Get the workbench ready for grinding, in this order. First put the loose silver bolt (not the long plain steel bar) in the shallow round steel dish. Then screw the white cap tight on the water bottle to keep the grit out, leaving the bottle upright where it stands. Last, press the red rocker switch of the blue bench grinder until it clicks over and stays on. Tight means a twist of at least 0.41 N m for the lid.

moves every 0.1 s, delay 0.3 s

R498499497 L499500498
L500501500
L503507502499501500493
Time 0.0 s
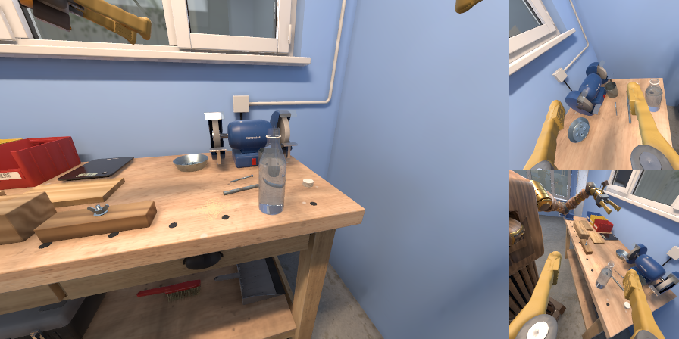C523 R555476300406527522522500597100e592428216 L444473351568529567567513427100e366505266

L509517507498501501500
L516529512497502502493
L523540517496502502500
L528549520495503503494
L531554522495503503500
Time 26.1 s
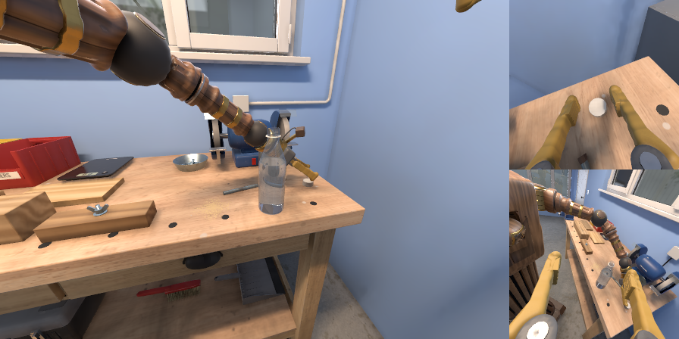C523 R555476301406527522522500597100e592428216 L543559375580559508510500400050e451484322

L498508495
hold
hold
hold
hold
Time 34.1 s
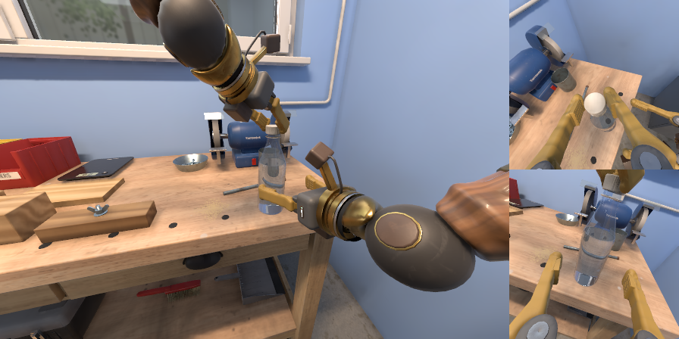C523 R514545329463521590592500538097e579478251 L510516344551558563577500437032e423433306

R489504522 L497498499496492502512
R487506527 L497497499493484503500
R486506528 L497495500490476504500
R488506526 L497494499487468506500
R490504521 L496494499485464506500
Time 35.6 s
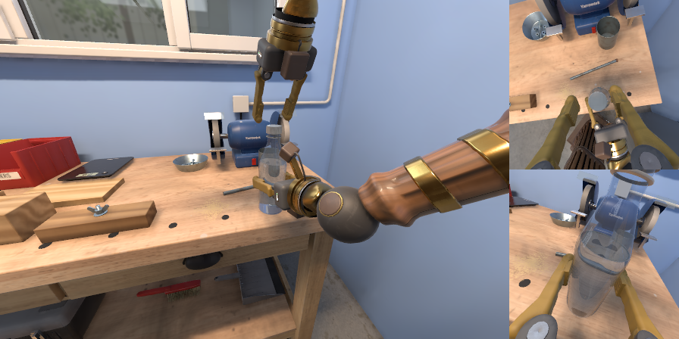C523 R508549345463521590592500538062e568484256 L507512344485589543593498536051e451422297

L499498496490460489500
R499498498500500500495 L499498496491459489500
L499498496493459488500
L499499497494459488500
L500499497496460489500
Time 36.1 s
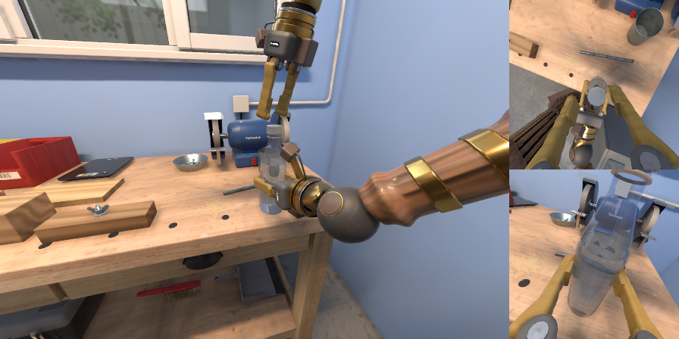C523 R508549345463521590592500538059e568484256 L508510343481597517559498581051e452426301

L500499498498460489500
L500499498499462490500
L500499498500465491500
L500499498500472493500
L500499498500480495500
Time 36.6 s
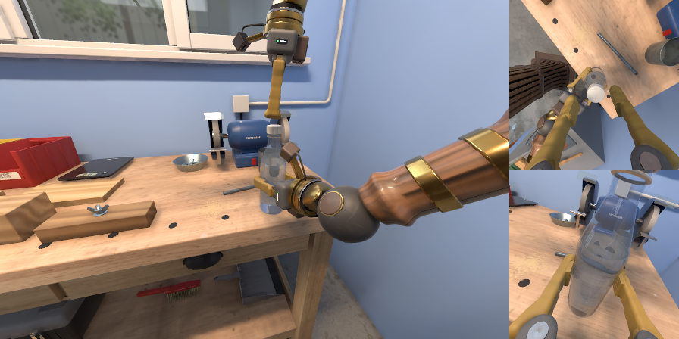C523 R508549345463522590592500538059e568484256 L508510342492600502506499600051e449427302

hold
L499499498500495499500
hold
hold
hold
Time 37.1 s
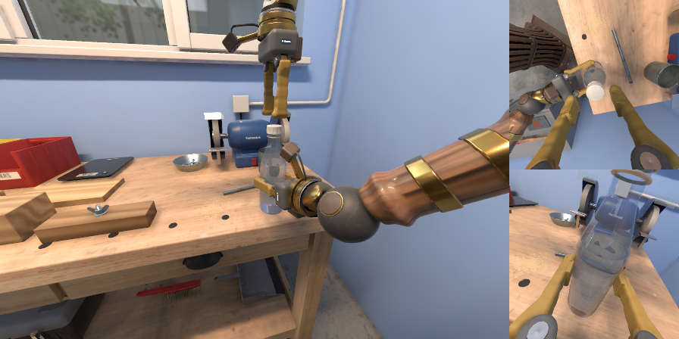C523 R508549345463522590592500538059e568484256 L508510342500600500474500596051e446425301

L499502499
L500506499500500500497
L500512500
L501517500
L500519500
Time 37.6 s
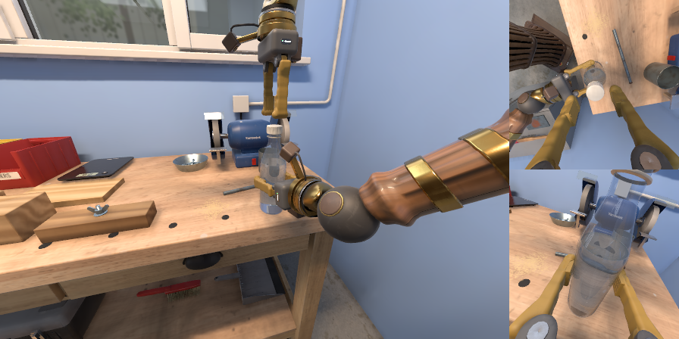C523 R508549345463522590592500538059e568484256 L508511342500600500473500596051e446425301

L500518499
L499513499
L499509498
hold
L499501498
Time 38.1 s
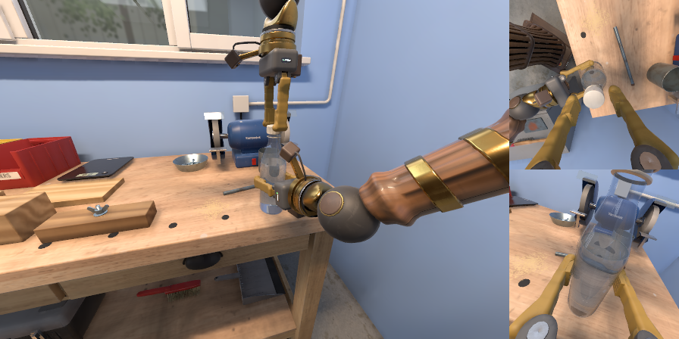C523 R508549345463522590592500538059e568484256 L509517343500600500473500596048e448428303

hold
L499499499501500500467
hold
hold
hold
hold
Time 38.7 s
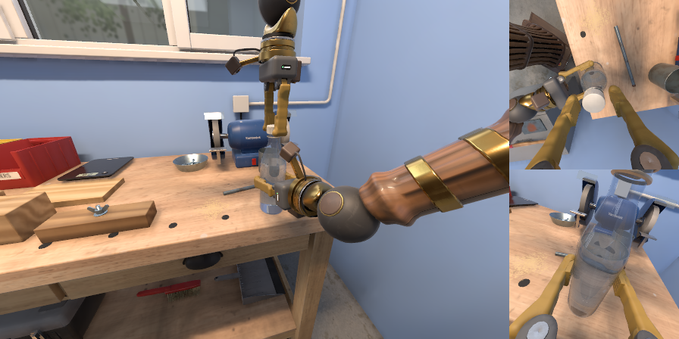C523 R508549345463522590592500538059e568484256 L509519343500600500473500596048e449429304

hold
hold
hold
L499499498500514500500
L499499498500529500500
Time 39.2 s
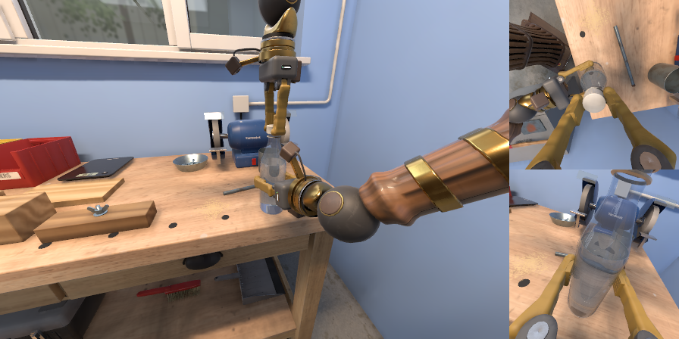C523 R508549345463522590592500538059e568484256 L509519343500600500473500596032e449428304

L499499498500548500500
L499499498500561500500
L498499498500569500500
L498499498500572500500
L498499498500573500500
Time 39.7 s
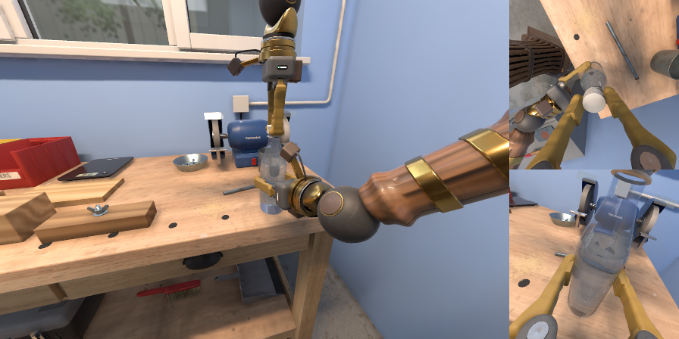C523 R508549345463521590593500538059e568484256 L509519343500600500498500600032e447430305

L499499498500574500500
L499499498500574500500
L499499498500574500500
L498499498500573500500
L498499498500573500500
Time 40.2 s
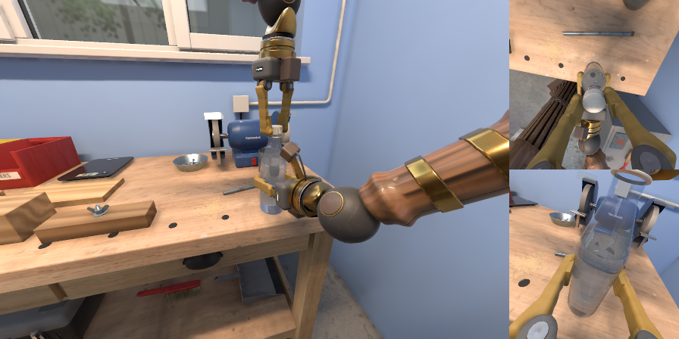C523 R508549345463522590593500538059e568484256 L509519343500600500582500557032e441437310

L498499498500574500500
L498499498500574501500
L499499498500574501500
L499499499501574501500
L498499499501574500500
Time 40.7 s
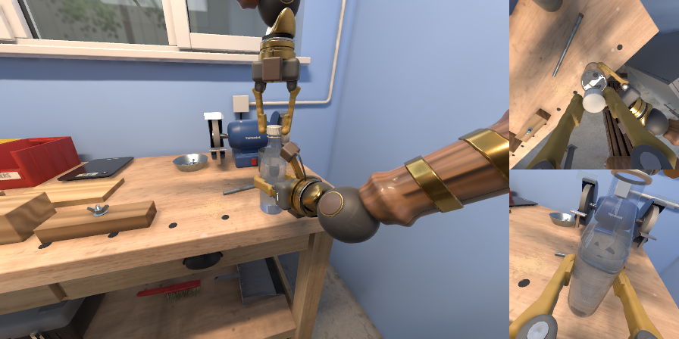C523 R508549345463522590593500538059e568484256 L509520343500600500592500460032e437443314

L498499499501574500500
L498499498501574500500
L499499498501572500500
L499499498501566500500
L499499499501558500500
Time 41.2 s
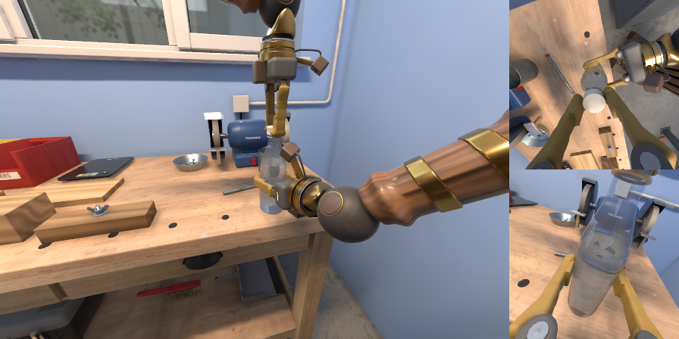C522 R510546345463522590593500538059e570481256 L511517343500600499513499401032e438446317

L499499499501552500500
L499499499501550500500
L499499498501549500500
L499499498500549500500
L499499498500549499500
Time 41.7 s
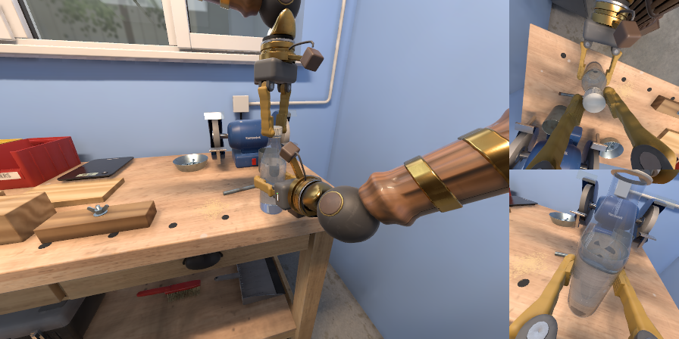C523 R508549345463522590593499538059e568484256 L509520343500600500431499428032e435452318

L499499498500548500500
L499499498500540500500
R499499498500500499500 L499499498500488500500
hold
hold
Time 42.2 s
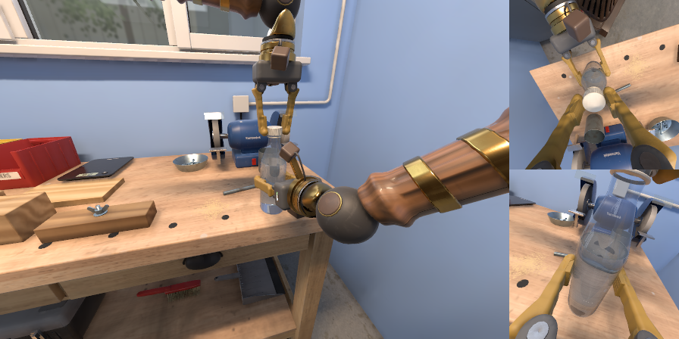C523 R508549345464521591593500536059e568484256 L509520343500600500401500485032e434455319

hold
R500498498
L498499498500499500500
L498499498500501500500
L498499498500503500500
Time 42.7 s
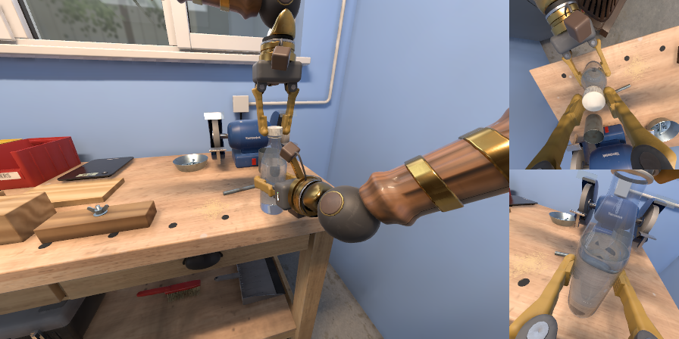C522 R511546345463522590593500538059e570481256 L511517343500600500403500477032e437452319

L499499498500504500500
L499499498500505500500
L499499498500506501500
R500499498500500500500 L499499498500500500500
hold
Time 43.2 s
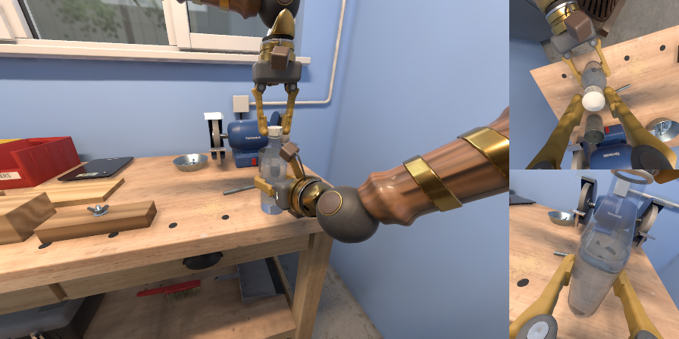C523 R508549345465522591593499536059e567484256 L509520343500600500402500478032e434454319

hold
hold
hold
R499499498500500500537 L498499498500500500530
hold
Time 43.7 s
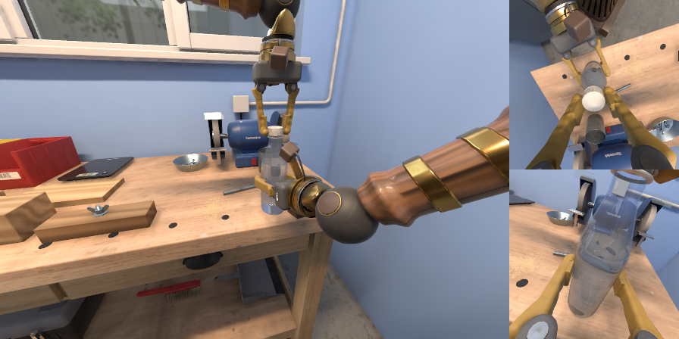C523 R508549345465522591593499536059e567484256 L509520343500600500402500480032e434455319

hold
hold
L499499498500500500504
R499497496 L499496498
R501496492 L499491498500500500508
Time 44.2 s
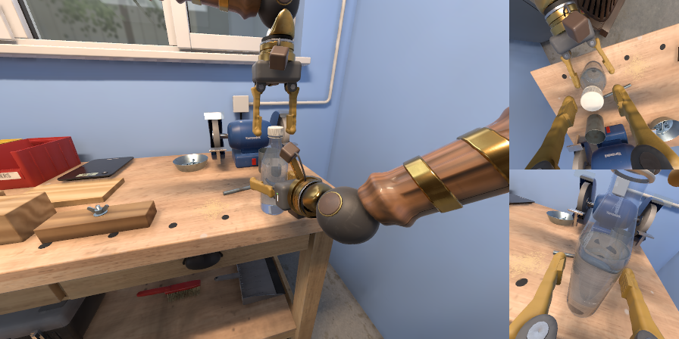C523 R509549345465522591593499536096e567484256 L509520343500600500402500480062e434455319

R504494484 L498483499500498500500
R507491476 L497475501500495500508
R510489468 L494473506499489499500
R512487461 L489477511497481498507
R513487459 L485485516496473497500
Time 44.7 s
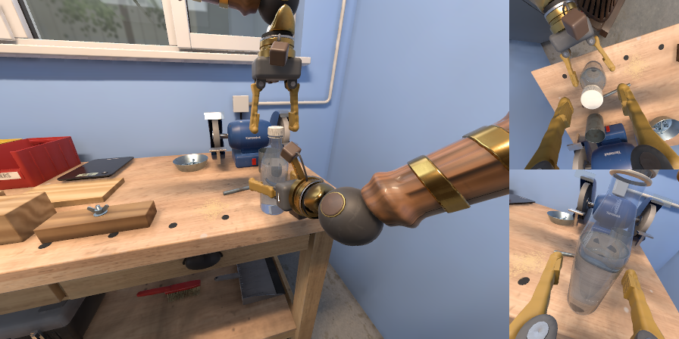C523 R509549343465522591593499536096e568483256 L509518343500600499402500479074e434454318

R512487461 L481493521495467497507
R510489468 L479499524495464497500
R507492476 L479502525494462496504
R504495484 L479506525494462495500
L481510525494462492500
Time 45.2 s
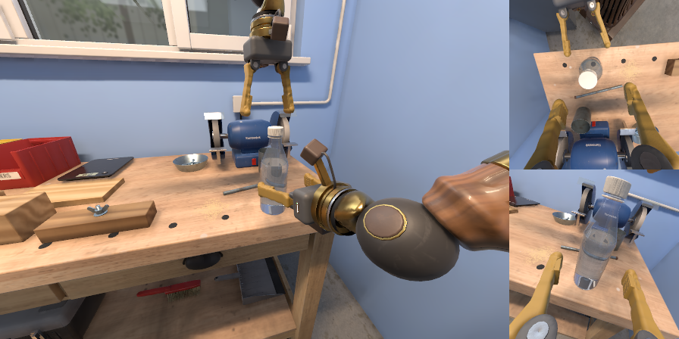C523 R515545329465522591593499536096e577476252 L505510348504600496411502454096e431452317

L484516525495464489500
L487522525496465486500
L489527525497466483500
L490531525497466482500
L491532526497466481500
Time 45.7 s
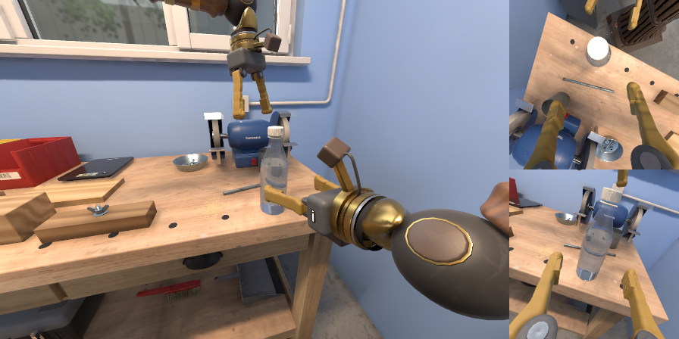C523 R517543323465522591593499536096e581474250 L498513359516598492446502416100e423455317

L491532526497466480500
L491532526498466480500
L492533526499466480500
L496537526501467481500
L501543527502468482500
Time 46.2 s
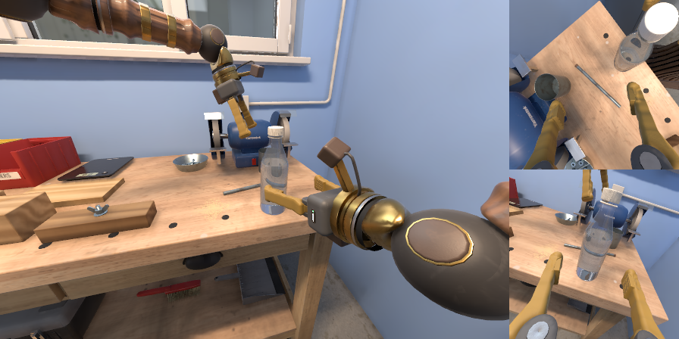C523 R517543323465522591593499536096e581474250 L494525370541591501492505400100e412465317

L506548527504469484500
L510552527506470485500
L514551523507474487500
L517548519506479490500
L520539515505486493500
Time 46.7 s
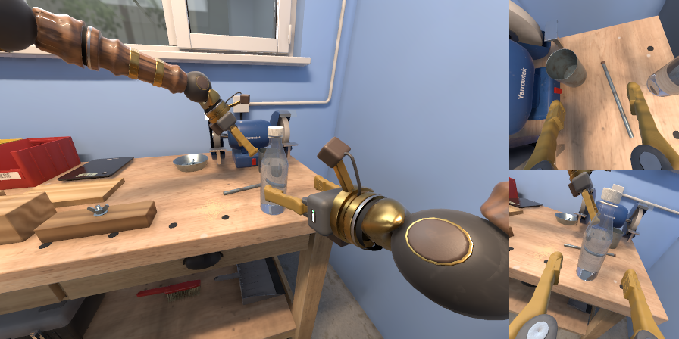C523 R517543323465522591593499536096e581474250 L493542382557578524538501408100e407474316

L520530513
L518521508503496498500
L513514503
L508508499
hold
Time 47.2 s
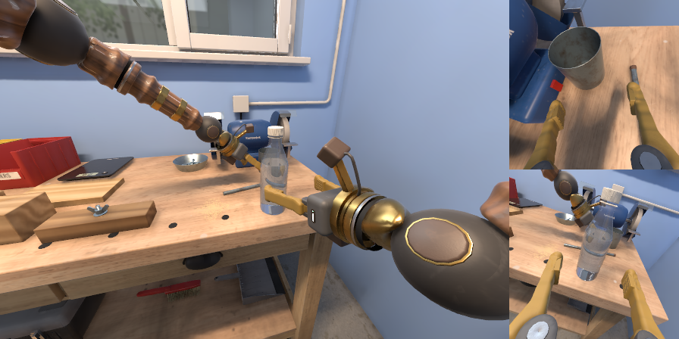C523 R517543323465522591593499536096e581474250 L499560392558568545562499422100e421478321

hold
hold
hold
hold
hold
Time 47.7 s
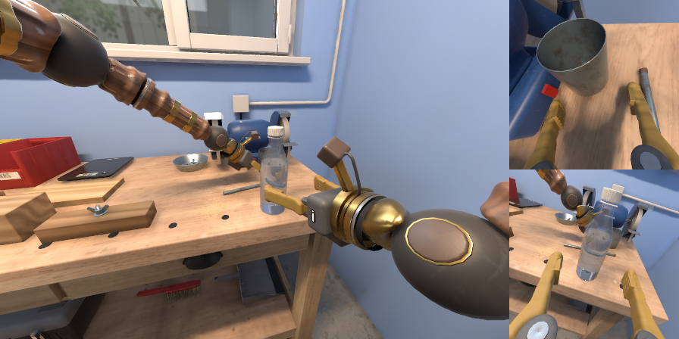C522 R519540323465522591593499536096e583471250 L505563396558567546563499423100e427481322

L501496491
hold
L502495491
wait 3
L501497492
L502497493
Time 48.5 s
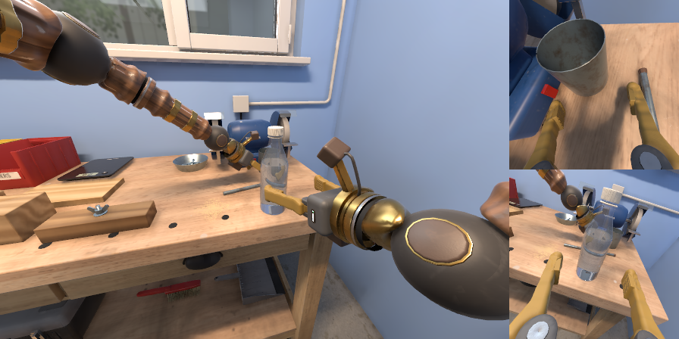C523 R517543323465522591593499536096e581474250 L503565395558567547563499423100e425484321

L504498494
L505499496
L506499496
L506499497
L506498496
L506498497
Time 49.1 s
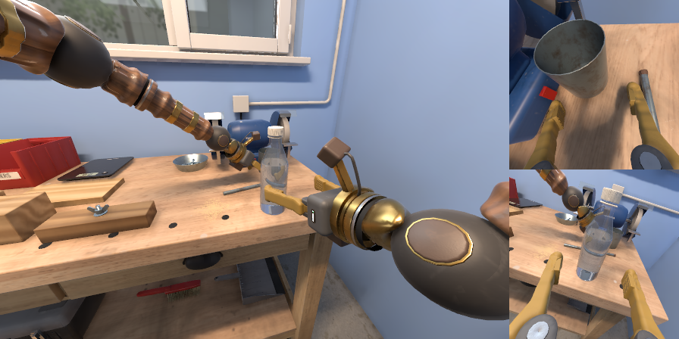C523 R517543323465522591593499536096e581474250 L504566396558567547563499423100e426485321

L505498497
L503497498
L501496499
L499496499
L499496499
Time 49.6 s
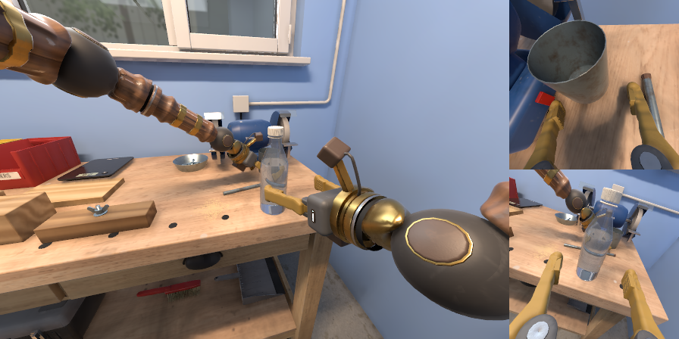C523 R517543323465522591593499536096e581474250 L506567397558567546563499423100e427488321

L498495499
L499495500
L498495501
L498495502
L498495502
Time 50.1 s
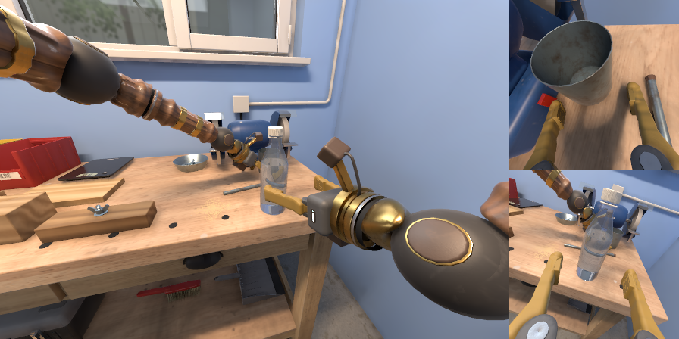C523 R517543323465522591593499536096e581474250 L506567399558567546563499423099e428491321

L498495504
L497495505
L497495506
R500500501 L500497496
L500496496
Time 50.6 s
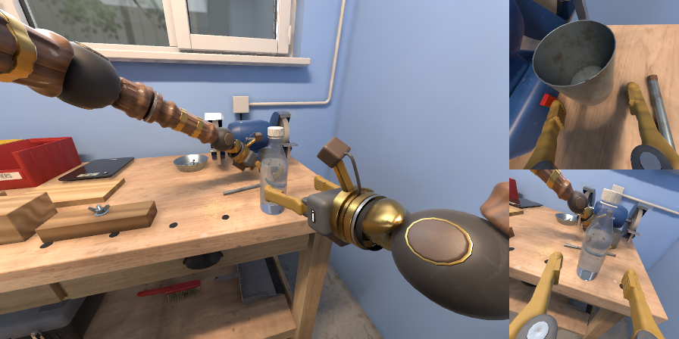C523 R517543323465522591593499536096e581474251 L506567400558567546563499423098e428493321

hold
hold
hold
hold
L497492490
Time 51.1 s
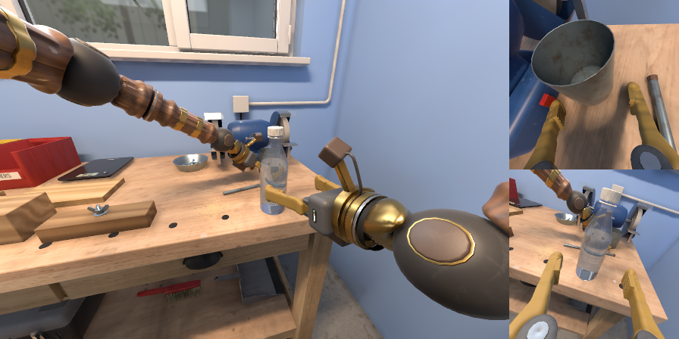C523 R517543323465522591593499536096e581474250 L506567399558567547564499423099e428492321

L494490484
L489485477
L487481472
L485479470500501501500e494473501
L483480467499500501500e487481498
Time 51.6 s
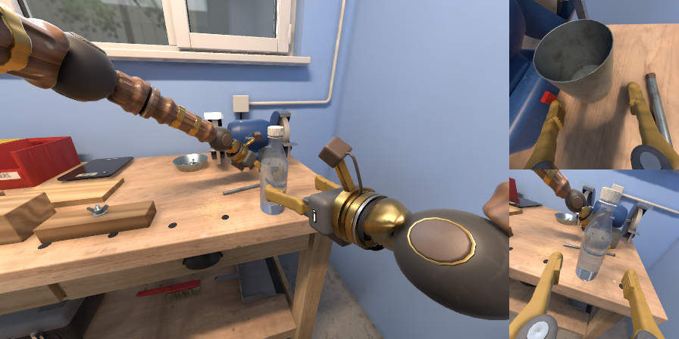C522 R520540323465522591593499536096e583471250 L507564398558567547563499423100e429487322

L480475464
L477466462
L474459457501498500500
L474457453
L480466460
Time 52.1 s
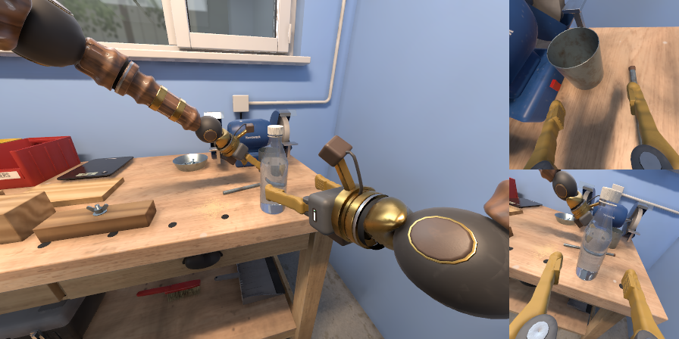C522 R520539323465522591593499536096e583471250 L501556391558568546563499422100e421474321

L488480473500501500500
L495493485
hold
hold
R498499498
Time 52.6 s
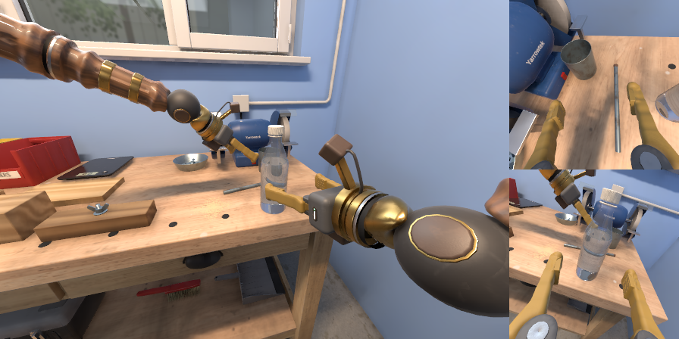C523 R517542323465522591593499536096e581473250 L490543377557567548565500424100e397475311

hold
hold
L499501497
L499502497
hold
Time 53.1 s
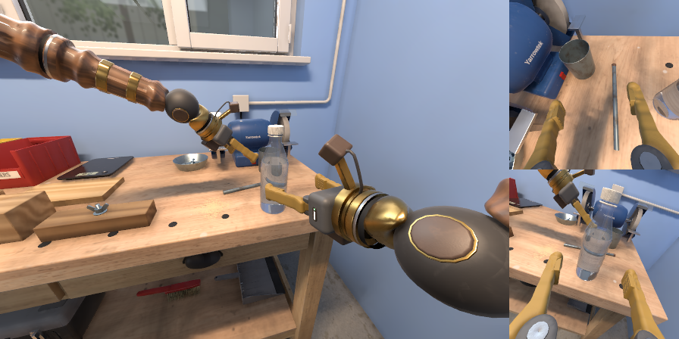C523 R517542323465522591593499536096e581473250 L490543376557567548564500423100e396475310

hold
hold
hold
hold
hold
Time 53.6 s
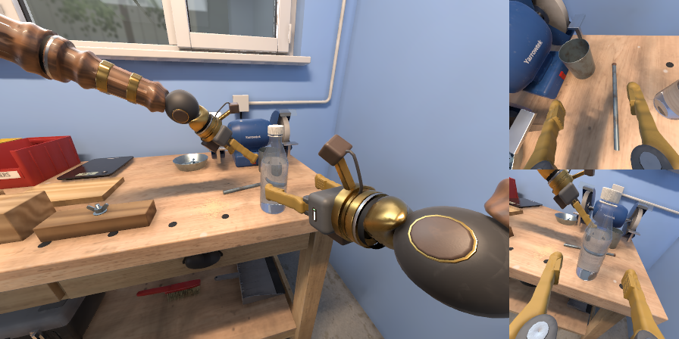C523 R517542323465522591593499536096e581473250 L489543376557567548564500423100e396475310

hold
hold
hold
hold
hold
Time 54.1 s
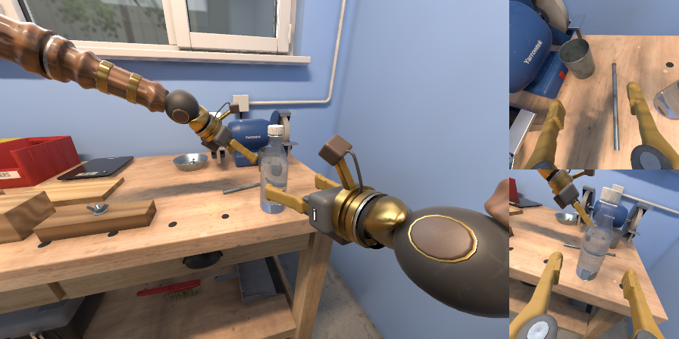C523 R517542323465522591593499536096e581473250 L489543376557567548564500423100e396475310

hold
hold
hold
hold
hold
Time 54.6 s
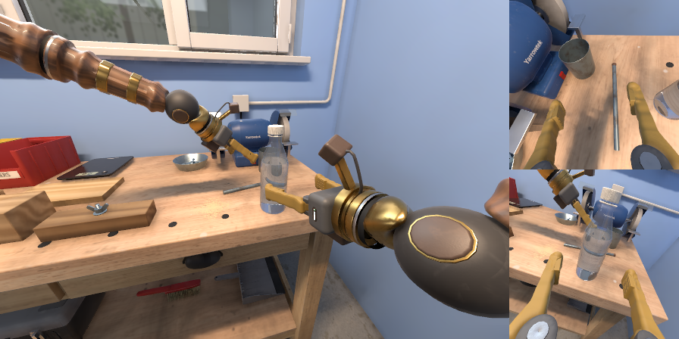C523 R517542323465522591593499536096e581473250 L489543376557567548564500423100e396475310

hold
hold
hold
hold
hold
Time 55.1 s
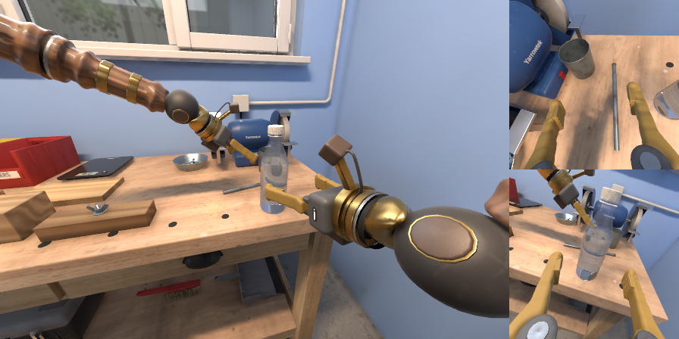C523 R517542323465522591593499536096e581473250 L489543376557567548564500423100e396475310

hold
hold
hold
hold
hold
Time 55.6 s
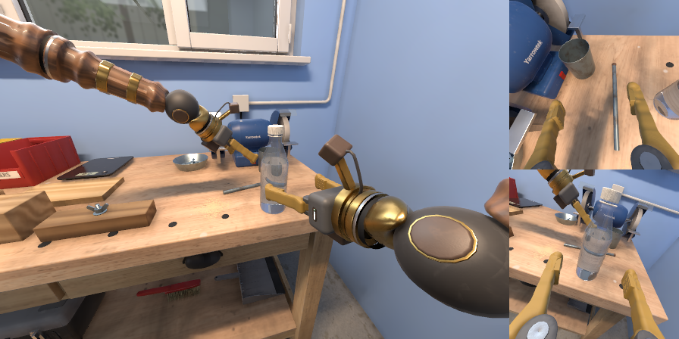C523 R517542323465522591593499536096e581473250 L489543376557567548564500423100e396475310

hold
hold
hold
hold
hold
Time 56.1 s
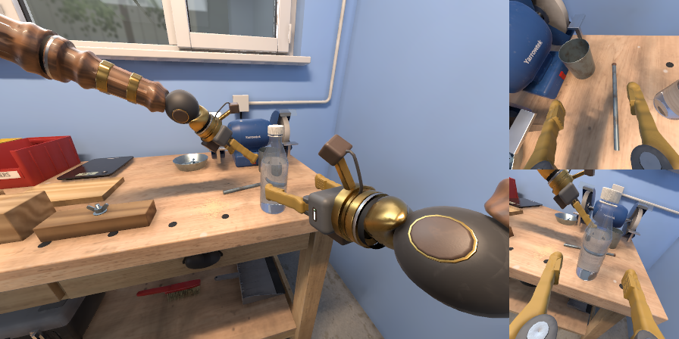C523 R517542323465522591593499536096e581473250 L489543376557567548564500423100e396475310

hold
hold
hold
hold
hold
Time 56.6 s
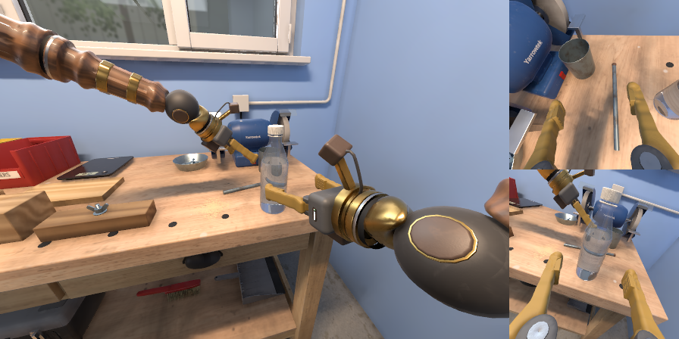C523 R517542323465522591593499536096e581473250 L489543376557567548564500423100e396475310

hold
hold
hold
hold
hold
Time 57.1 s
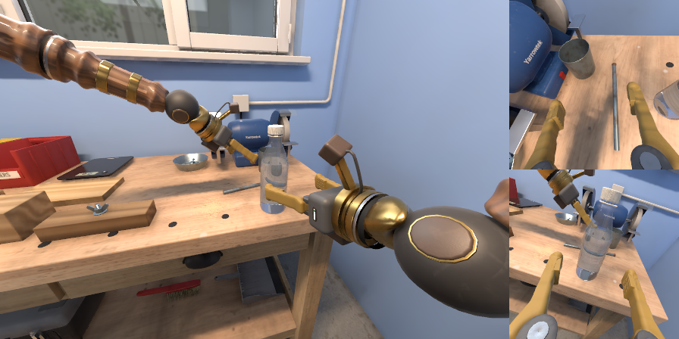C523 R517542323465522591593499536096e581473250 L489543376557567548564500423100e396475310

hold
hold
hold
hold
hold
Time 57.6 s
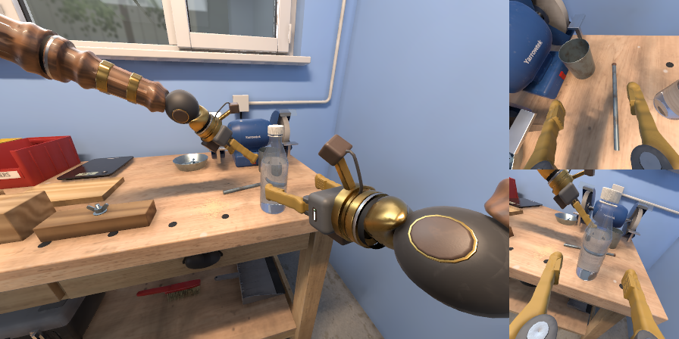C523 R517542323465522591593499536096e581473250 L489543376557567548564500423100e396475310

hold
hold
hold
hold
hold
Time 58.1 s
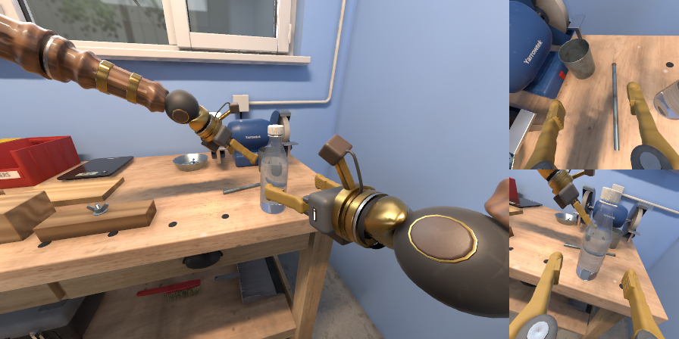C523 R517542323465522591593499536096e581473250 L489543376557567548564500423100e396475310

hold
hold
hold
hold
hold
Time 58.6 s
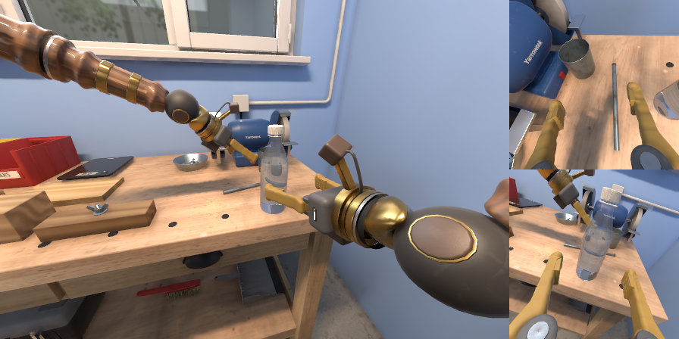C523 R517542323465522591593499536096e581473250 L489543376557567548564500423100e396475310

done
